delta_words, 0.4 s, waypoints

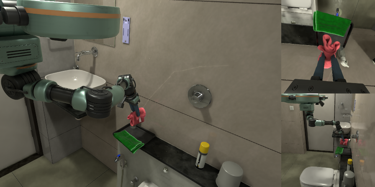R 13 543 916, 26 91 32, -77 0 63, 18. Camera 1293, 3 42 91, 100 -7 0

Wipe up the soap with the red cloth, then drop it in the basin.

R left 55 up 81 away 26 tipnear 3 tipleft 2 close 9
